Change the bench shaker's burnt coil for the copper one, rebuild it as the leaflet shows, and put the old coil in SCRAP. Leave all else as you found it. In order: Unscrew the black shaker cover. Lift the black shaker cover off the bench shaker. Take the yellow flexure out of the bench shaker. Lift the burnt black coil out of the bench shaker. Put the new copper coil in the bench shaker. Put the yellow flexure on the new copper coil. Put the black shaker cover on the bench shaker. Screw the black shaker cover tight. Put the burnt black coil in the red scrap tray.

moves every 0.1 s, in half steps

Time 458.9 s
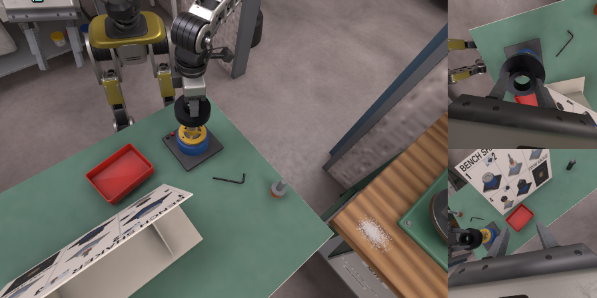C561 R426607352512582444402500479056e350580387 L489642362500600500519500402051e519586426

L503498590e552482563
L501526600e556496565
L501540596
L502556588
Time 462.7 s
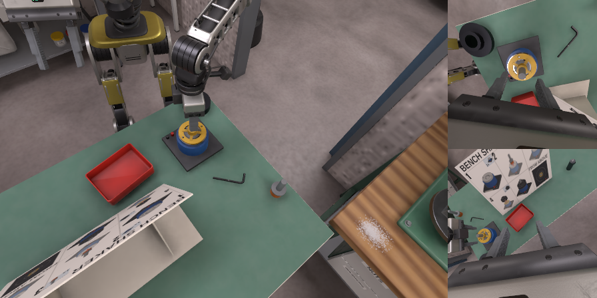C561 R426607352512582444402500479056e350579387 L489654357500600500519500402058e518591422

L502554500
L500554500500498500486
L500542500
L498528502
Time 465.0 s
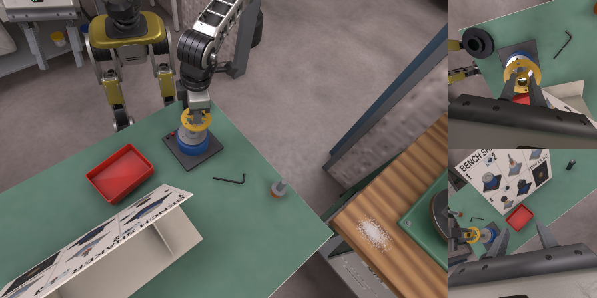C561 R426607352512582444402500479056e350580387 L493647356500600500519500402026e519589424

L589502482e513510505
L597530481e514526501
L593546481e512534497
L583558482
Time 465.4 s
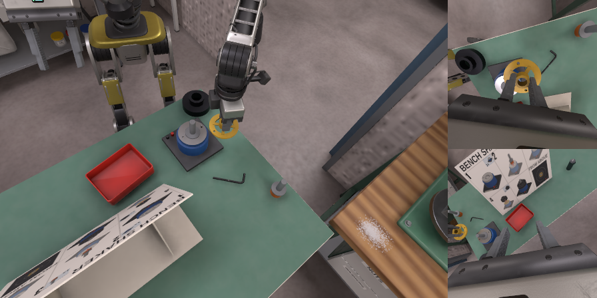C561 R426607352511582444402499479056e350580387 L513652352500600500519500402026e521594424

L571568485
L555578489
L539582490
L524578494
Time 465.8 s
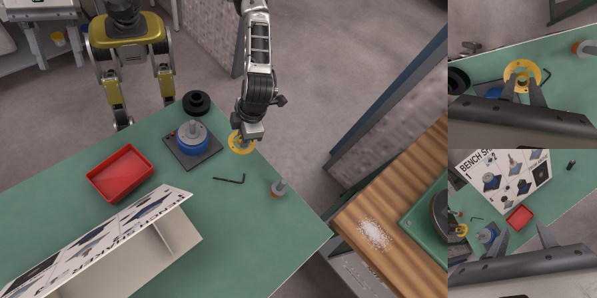C561 R426607352512582444402500479056e350580387 L526668350500600500519500402026e522605421

L510570497
L502558500
L500548500e496518496
L500534500
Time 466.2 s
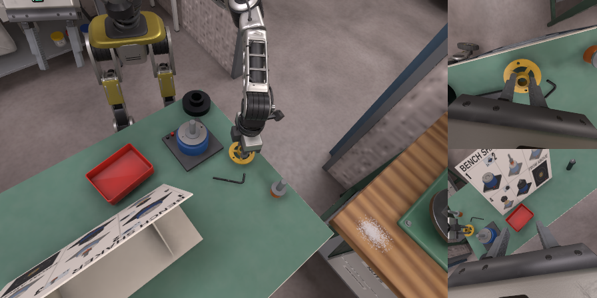C561 R426607352511582444402500479056e350580387 L527682349500600500519500402026e521612420

L500522500500500500532
L500512500
hold
hold
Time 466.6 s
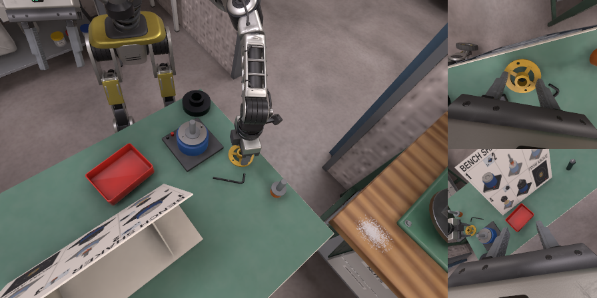C561 R426607352512582444402500479056e350580387 L527685349500600500519500402058e521613419

hold
hold
R520504500500496500500 L500474500
R544510502502492500500 L500444498498502498500
R569514504502488500500 L509420489489520489500
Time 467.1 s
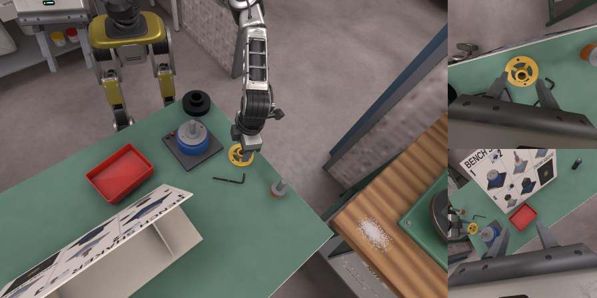C561 R432608352514582445403500475056e353580386 L527677349502600498517498401058e522610420

R587516504502484500500 L522408478480540478497
R597520505502482500500 L542414454475556466500e508450517
R601524506500480500500 L560432432474564456500e494468505
R603530504500480500500 L570454417475564448500e487492489
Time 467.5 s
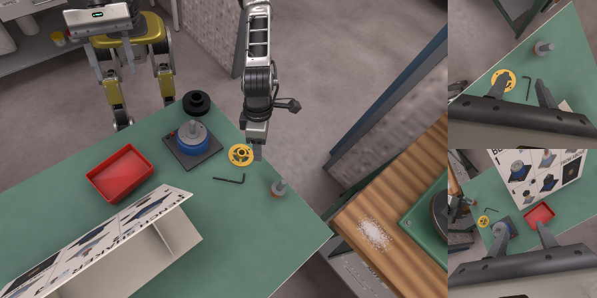C561 R454613353521583448407500462056e369581383 L537660337523594474471481406055e524600423

R603534504500480500500 L574474413479562446500e480510480
R599540505500482498500 L567496421485556445500
R593548505500482498500 L556512434487546447500
R587560504500480498500 L538522456492536455500
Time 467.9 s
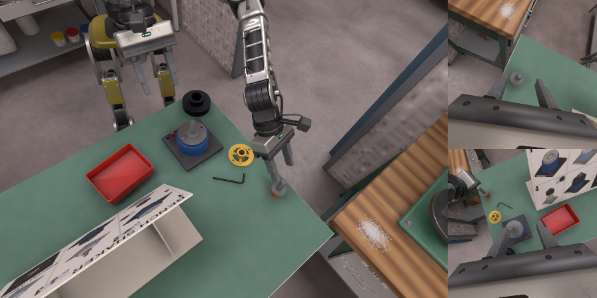C561 R475623354528583452414500449056e387586383 L551659321543576451431492428055e520605419

R579568503498480498500 L520526476495526464500e506526499
R565578504498480498500 L507518489496514480500
R553586503498482498500
R534582501498484498500
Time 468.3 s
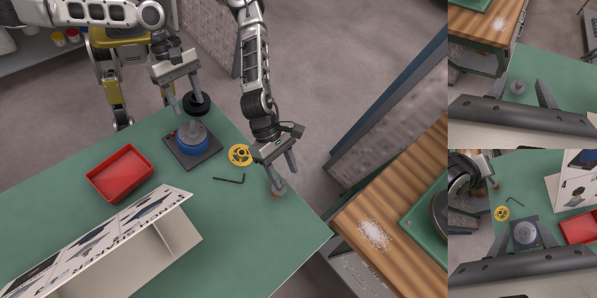C561 R489640355535583456422500438056e397596383 L553662319547569446425500434055e521608419

R520572502498486498500
R508556501500490498500 L500502500
R504540500500494498500
R500520498
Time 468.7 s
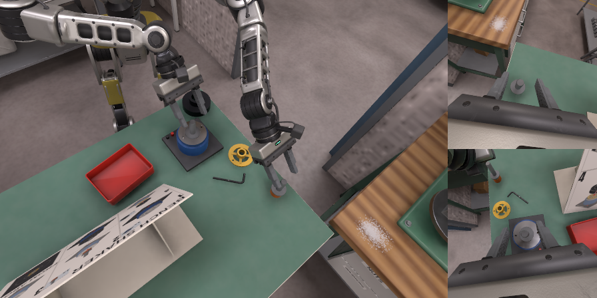C561 R491651355539582458426501433056e397602382 L553662319547569446425500434055e521608419

hold
hold
R500500502
R500504500 L500502500
R500518500 L504516496
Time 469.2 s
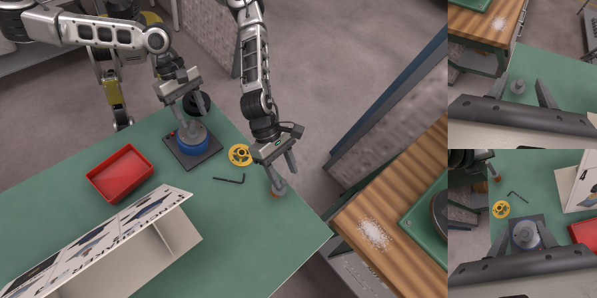C561 R491652355539582458426501433056e397603382 L553663319547569446425500434055e521608419

R500534500 L509534493
R500546500 L511546491
R500548500500498502477 L511548491500500500478
R500538500 L506540495
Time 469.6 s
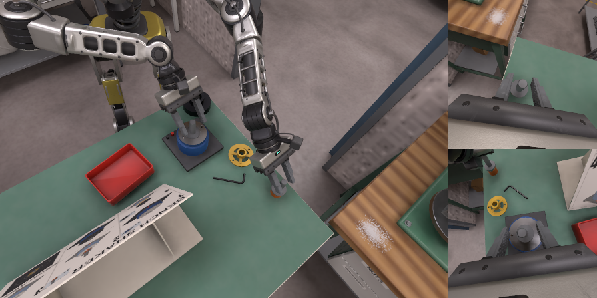C561 R491662355539582458426500432041e398607381 L555673317547570446425500434033e517616416

R500526500 L502526498
R500514500 L500512500
hold
hold
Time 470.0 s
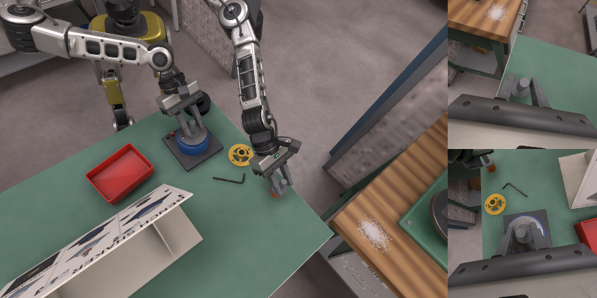C561 R491665355539582458426500432033e398609381 L555675317547570446425500434033e516619416

R500498500500500500467 L500498500500500500467
hold
R500500500
hold
hold
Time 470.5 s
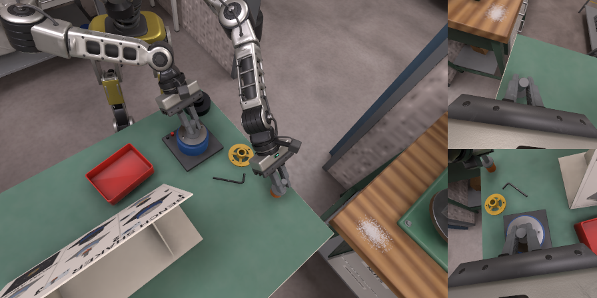C561 R491664355539582458426500432017e398609381 L555675317547570446425500434017e516618416

hold
R500482500 L500476500
R498464500 L498448500
R496444500500502498500 L494422505
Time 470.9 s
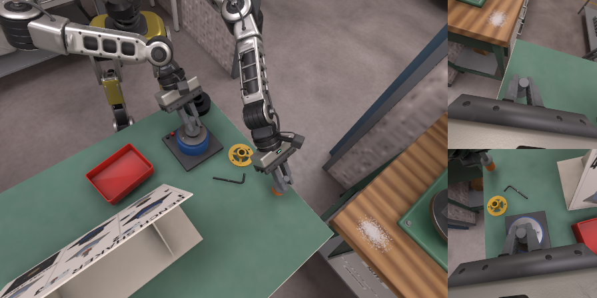C561 R490659355539582458426500432017e398607381 L554668317547570446425500434017e518615417

R489438495500506500500 L485412509e518436518
R462452476500514500500 L460422524e527430530
R429476454498520500500 L433442538e534442539
R414500444500520500500 L418458546
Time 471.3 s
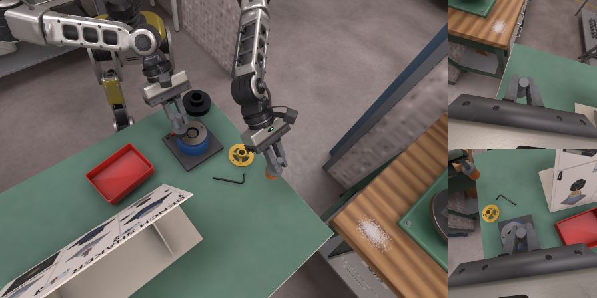C561 R480651348534582454419500441017e391602380 L544652324547569446425500434017e524601423

R412514444500520500500 L412470549
R410522444500518500500 L412478551
R411524446500518500500 L411486553
R413524446500518502500 L409490553e497470510
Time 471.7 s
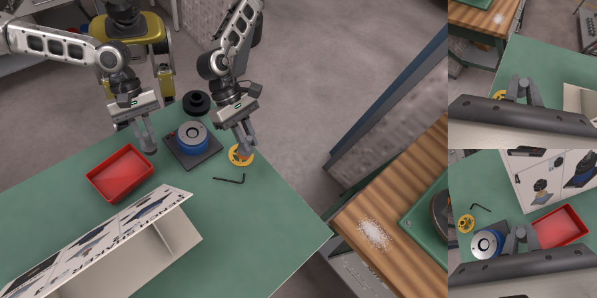C561 R460656336527582449412500453017e376603376 L524648335547569446425500434017e527593429

R417522448500516502500 L407496553e490472503
R425516453500514500500 L407500553e486478497
R436512460500514500500 L410504551e481482492
R451508470500512500500 L416508546
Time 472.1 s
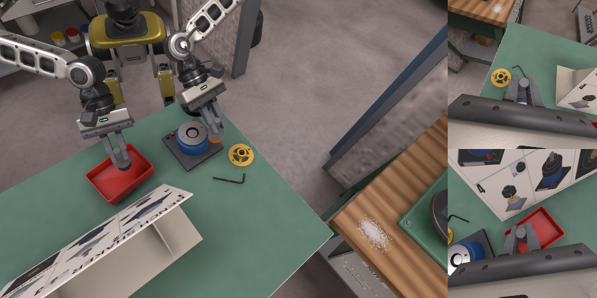C561 R445659326521582447407500463017e365605376 L505647347547569446425500434017e524588429

R466504479500508500500 L424514541
R483502490 L439518534
L454520526
L469522517
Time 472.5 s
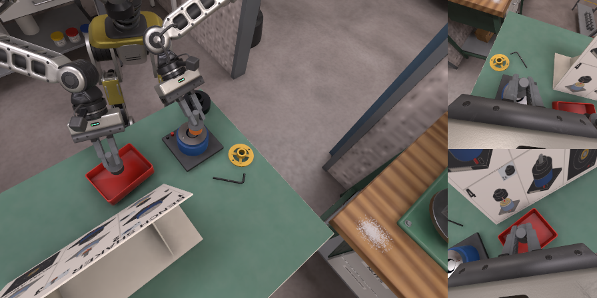C561 R441660324520582447406500465017e362605376 L493651354547570446425500434017e520587426

L483522510
L492516505
L498508502
hold
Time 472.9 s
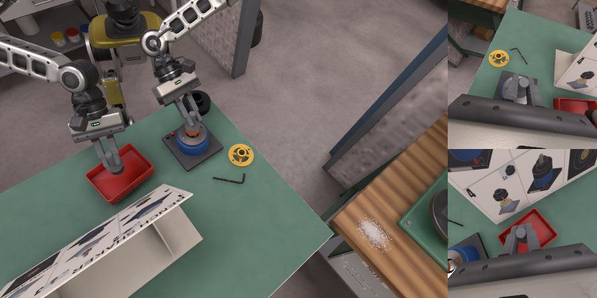C561 R441660324520582446406500465017e362605376 L491654355547570446425500434017e519589424

L500500500
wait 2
L498506500
L498512500e493500495
L500514500
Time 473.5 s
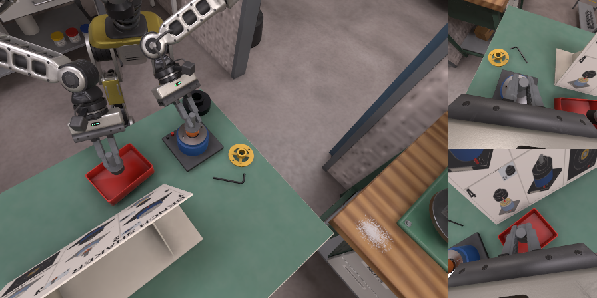C561 R441659324520582446406500465017e362605376 L491656355547570446425500434017e519589424

L500510500
L500510500
hold
L500502500
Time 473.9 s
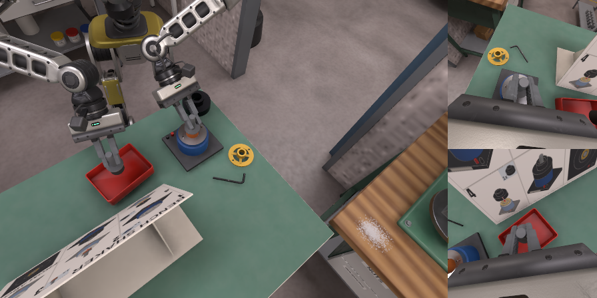C561 R441660324520582446406500465017e362605376 L491658354547570446425500434017e518590423

hold
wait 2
L500514500
L500528500
L500528500
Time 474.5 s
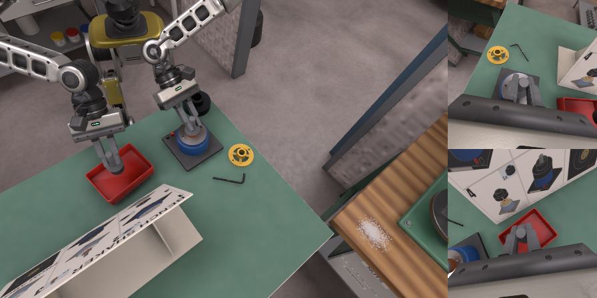C561 R441660324520582446406500465017e362605376 L491661355547570446425500434017e518592422

L500520500500500500539
hold
hold
L500500500
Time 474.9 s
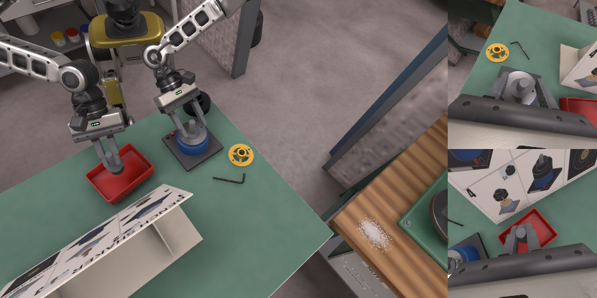C561 R441660324520582446406500465017e362605376 L491663354547570446425500434056e518593421

hold
hold
L500478500
L500454500e501472514
L502440502505498506500e506466522
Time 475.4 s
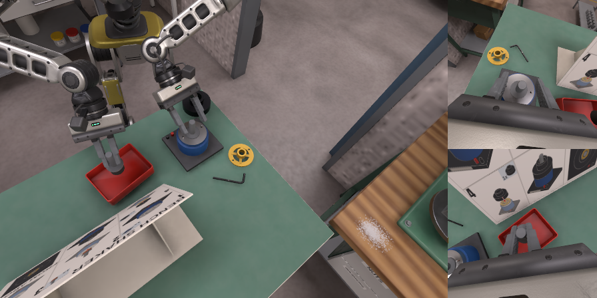C561 R441660324520582447406500465017e362605376 L491657355547570446425500434056e518590423

L510442499507494513503e517474527
L528458495512490521500e527488528
L543478492514488525500e533502527
L553494491517488527500e533512525
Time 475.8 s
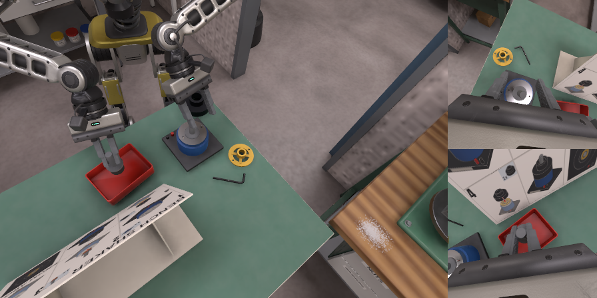C561 R441659324520582446406500465017e362605376 L498649353538582457431495428059e523587429

L559506490517488527500
L565512488517486527500
L565518488518486524500
L563526490518486524500
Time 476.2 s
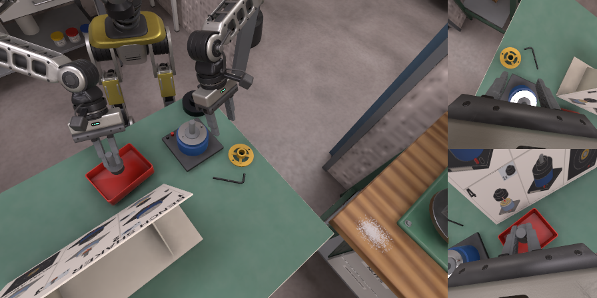C561 R441660324520582446406500465017e362605376 L512652351524593472440492421059e529593431

L561532490518486522500
L557540491518484522500
L550546493520484522500
L540552494520486520500
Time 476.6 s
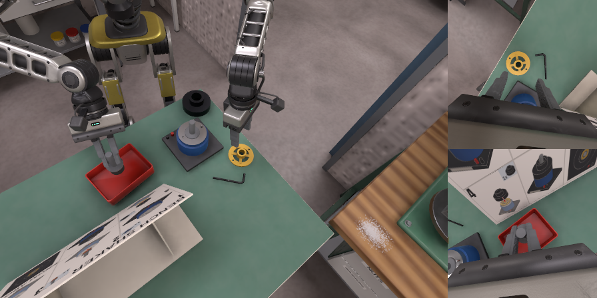C561 R441660324520582446406500465017e362605376 L524661349509599489451495413059e528601428

L528552497518486518500
L516546500515488513500
L506534501511492509500
L502518500
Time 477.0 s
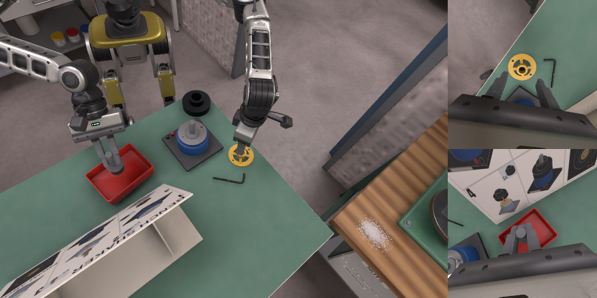C561 R441660324520582446406500465017e362605376 L527671349500600500458500409059e523609421

L500506500502498502500
L500500500
hold
L500502500
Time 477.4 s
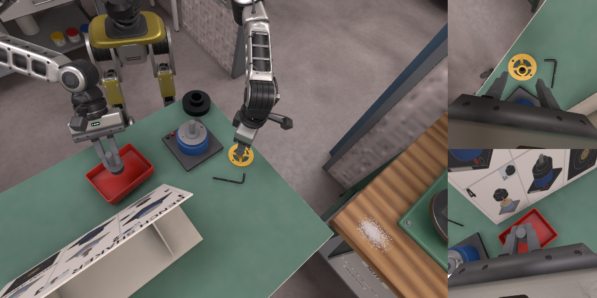C561 R441660324520582446406500465017e362605376 L527671349500600500458500409059e523610421

L502518500e498500498
L502538500
L500550498
L500554500500500500485
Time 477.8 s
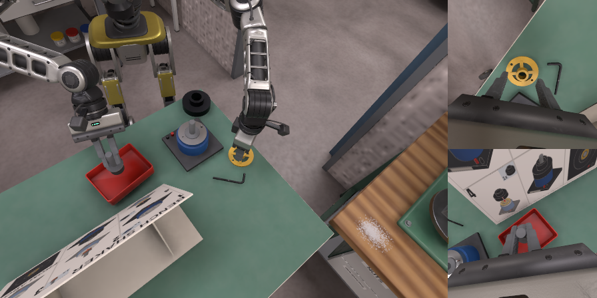C561 R441660324520582446406500465017e362605376 L527680349500600500458500409056e522612420

L500544500
L500530500
L500514500
hold
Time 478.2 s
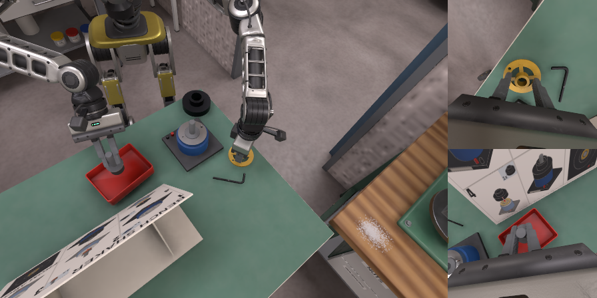C561 R441660324520582446406500465017e362605376 L527685349500600500458500409044e522616419

hold
L500500500500500498460
L500500500500500498460
L500500500500500500468
hold
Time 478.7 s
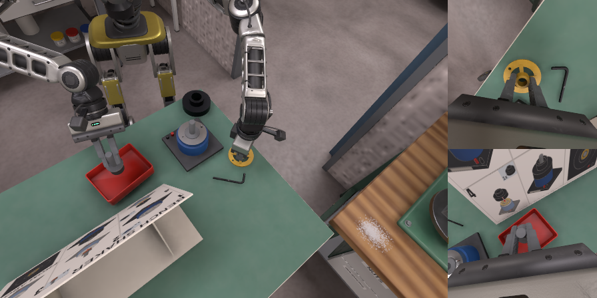C561 R441660324520582446406500465017e362605376 L527685349500600500458500409026e522616420

hold
hold
L500474500
L500446500
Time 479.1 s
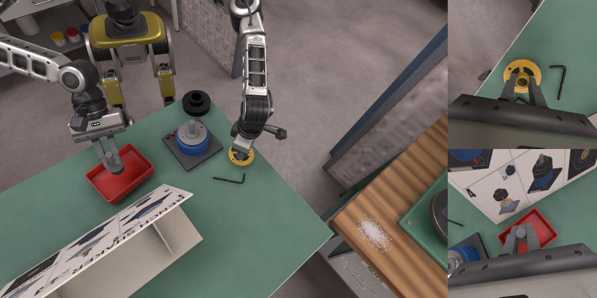C561 R442660324520582447406500465017e362605376 L527681349500600500458500409026e522615420

L498422500
L494408501
L480400504e499444506
L463404510
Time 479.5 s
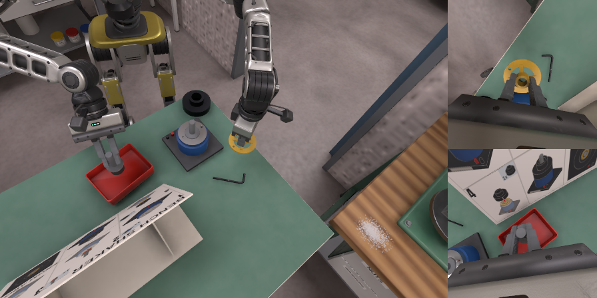C561 R442660324520582447406500465017e362605376 L524661350500600500458500409026e523605421

L443416513
L429432515
L415448516
L409462519e490468503
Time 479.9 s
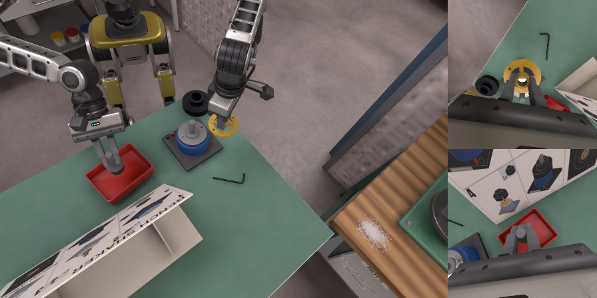C561 R441660324520582447406500465017e362605376 L507647353501600500458500409026e522596423

L413480518e488474499
L423494515
L437508512
L453516509
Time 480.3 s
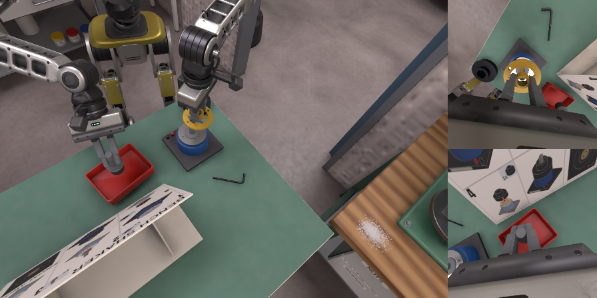C561 R441660324520582446406500465017e362605376 L492647356501600500458500409026e520593423

L470522505
L486522503500498500500
L496514502
L500504500
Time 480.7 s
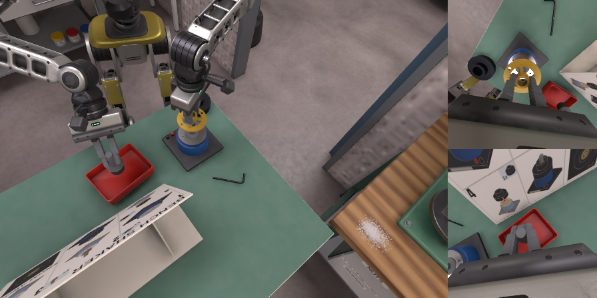C561 R441660324520582446406500465017e362605376 L489650357501600500459500409026e519594422

hold
hold
L500508500
L500518500
L500520500
